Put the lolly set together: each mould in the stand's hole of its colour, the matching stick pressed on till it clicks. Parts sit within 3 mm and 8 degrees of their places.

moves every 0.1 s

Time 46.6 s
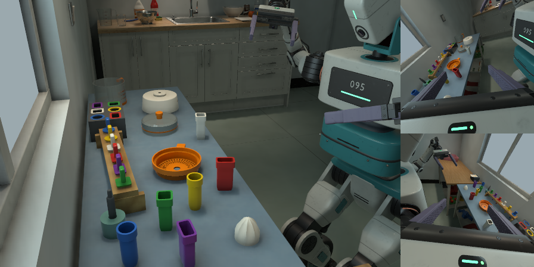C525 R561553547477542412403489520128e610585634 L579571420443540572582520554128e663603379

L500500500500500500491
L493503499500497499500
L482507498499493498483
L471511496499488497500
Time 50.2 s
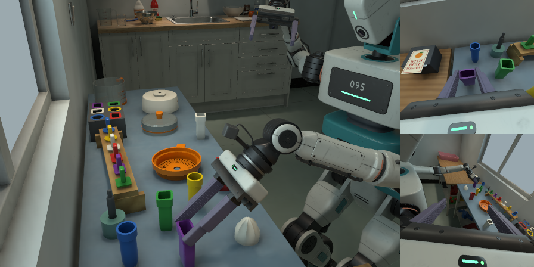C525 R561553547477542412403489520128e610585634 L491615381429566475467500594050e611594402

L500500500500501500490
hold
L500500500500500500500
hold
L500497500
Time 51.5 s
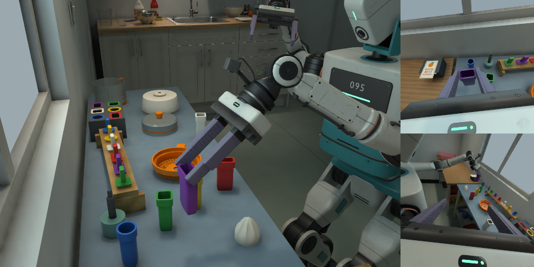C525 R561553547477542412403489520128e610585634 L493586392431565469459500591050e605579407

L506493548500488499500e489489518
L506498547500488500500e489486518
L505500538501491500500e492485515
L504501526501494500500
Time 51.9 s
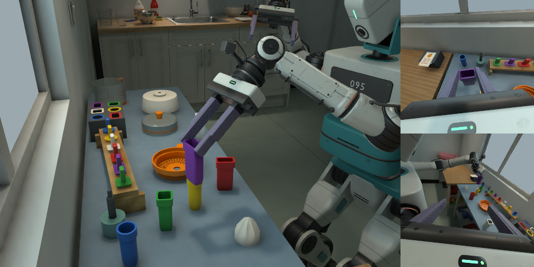C525 R561553547477542412403489520128e610585634 L495584412437565458444500583050e600573415

L502501513
L500500504500499500500
hold
L500500500
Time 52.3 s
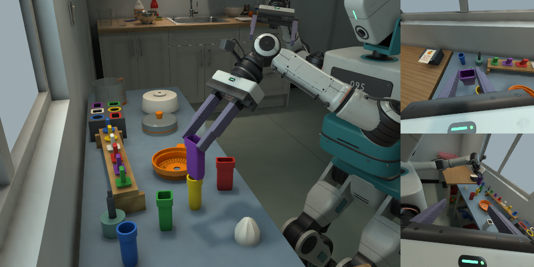C525 R561553547477542412403489520128e610585634 L496584415439565456442500581050e599572417

hold
B500500496
B500500490
B500500483
B500500476
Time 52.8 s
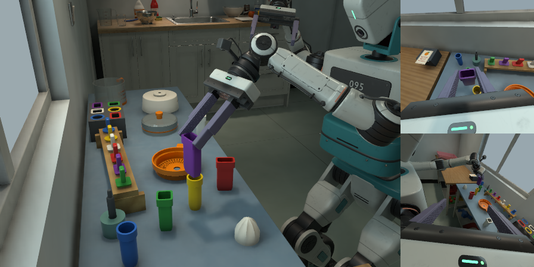C525 R562553549475542413403489523128e614585635 L493584419437566458444500583050e596572418

L500500501 B500500470
B500500463
R500500501 L500500501 B500500457
B500500451
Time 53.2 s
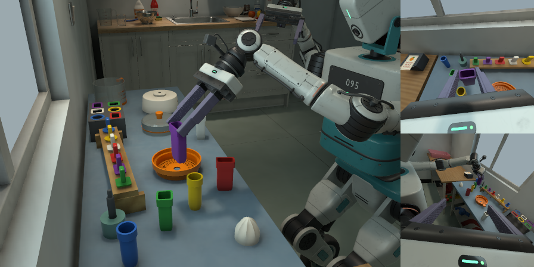C525 R567553558465542416406489533128e628585638 L484584437433566465454500589050e586572424

L499500501 B500500445
B500500440
L500499501 B500500436
R501500500 B500500432
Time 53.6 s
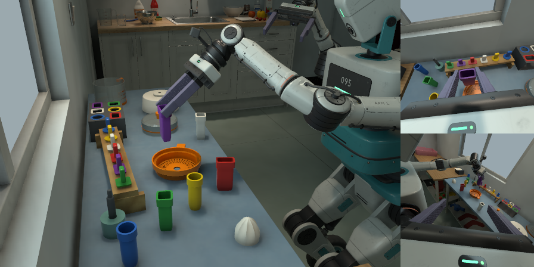C525 R577553572451542424414489550128e651585639 L473584469428566478471500596050e572572437

B500500428
B500500425
B500500422
L500500501500501500500 B500500420
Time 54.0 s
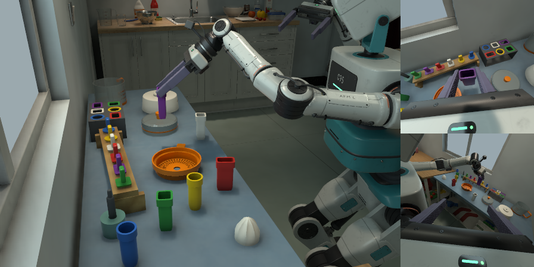C525 R593553587434542437428489568128e681585635 L468584510425566495494500600050e557572457

B500500419
B500500418
B500500418
B500500418
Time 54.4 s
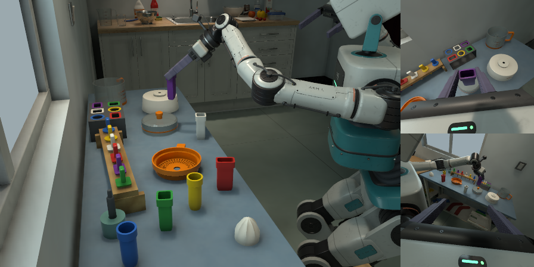C525 R614553598421542456447489584128e711585622 L473584555426566515520500598050e546572482

B500500419
B500500421
B500500423
R500500500 B500500426
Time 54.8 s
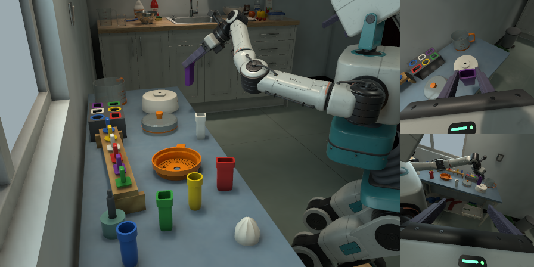C525 R637553604412542477470489595128e736585603 L490584597432566532543500590050e542572507

B500500429
L500500499 B500500433
B500500437
B500500441
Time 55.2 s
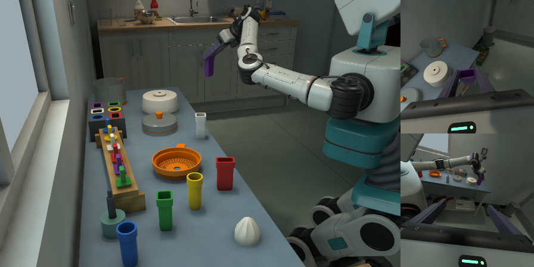C525 R656553604409542496490489599128e754585583 L511584628440566546561500579050e543572529

B500500447
B500500453
R499500500 L499500500 B500500459
B500500464
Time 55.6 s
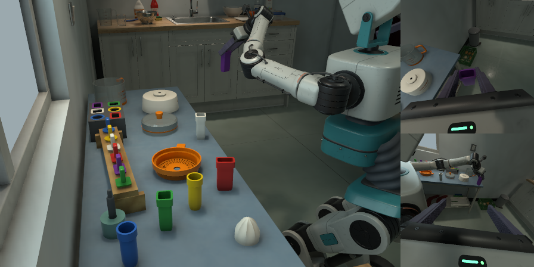C525 R670553602410542509505489599128e763585566 L530584647448566554572500569050e547572545

L499500499 B500500471
B500500478
R499500500 B500500485
L499500499 B500500492
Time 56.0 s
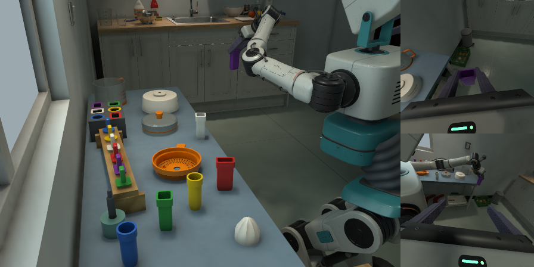C525 R676553600411542516512489599128e767585558 L540584655452566558577500564050e550572552

L499500499500499500500 B502500497
L499500500 B507500500
L500500501 B516500501
B525500500
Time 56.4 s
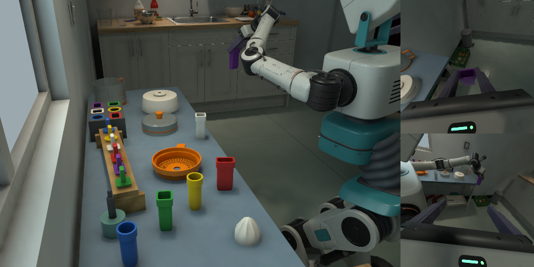C525 R675553602411542516513489599128e765585560 L539584657451565558577500564050e548572555

B534500500
B541500500
B548500500
B554500500
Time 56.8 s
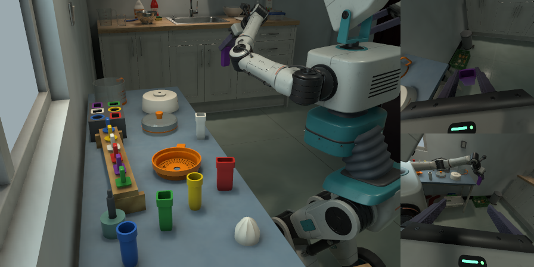C525 R665553617411542516513489599128e755585574 L528584672451566558577500564050e538572569

B559500500
B563500500
B566500500
B567500500
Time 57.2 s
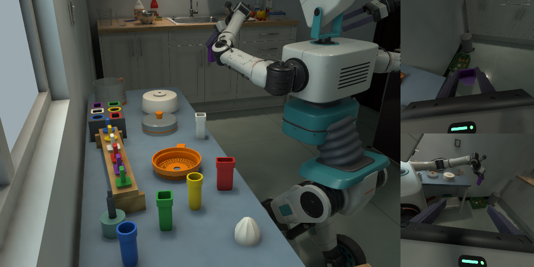C525 R649553640411542516513489599128e739585597 L512584695452566558577500564050e522572592

B568500500
B568500500
B566500500
B563500500
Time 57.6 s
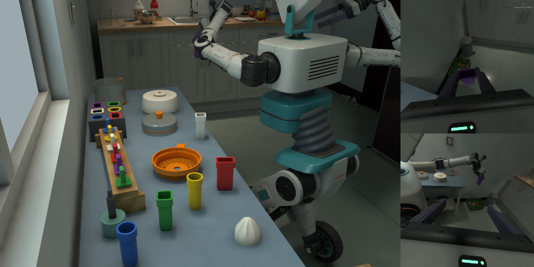C525 R631553664411542516512489599128e722585622 L495584720452566558577500564050e505572617

B559500500
B554500500
B548500500
B542500500
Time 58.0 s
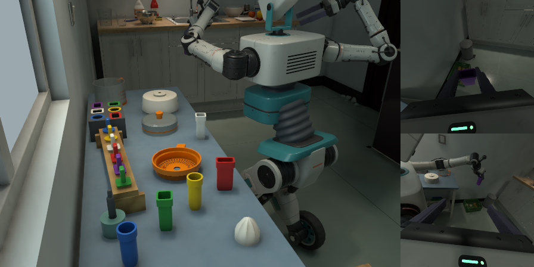C525 R617553685411542516512489599128e708585642 L481584740452566558577500564050e491572637

B534500500
B526500500
B517500500
B509500500
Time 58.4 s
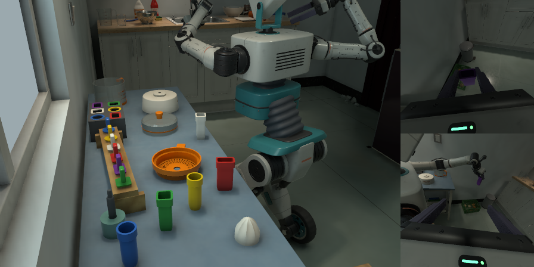C525 R610553695411542516512489599128e701585652 L474584750452566558577500564050e484572647

B502500502
B499500508
B499500517
B500500526
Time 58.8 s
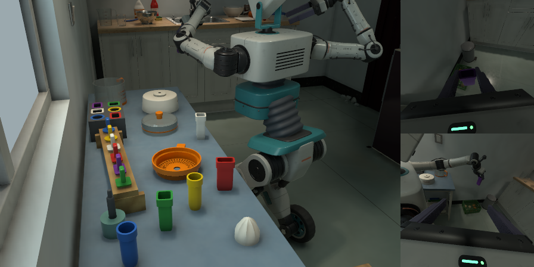C525 R608553695410542514510489599128e699585655 L470584747450566557575500566050e482572645

L498501500 B501500535
R499500500 L499500499 B501500543
B500500550
R499500500 B500500556
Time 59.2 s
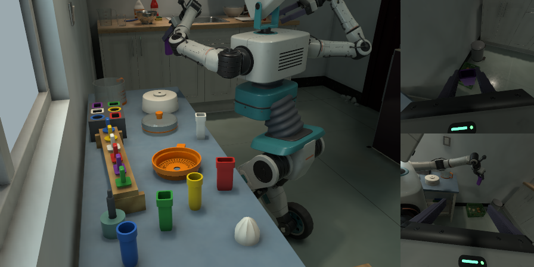C525 R596553698409542502497489599128e692585670 L453584732443566550566500575050e478572632

L499500499 B500500561
B500500567
B500500572
B500500575
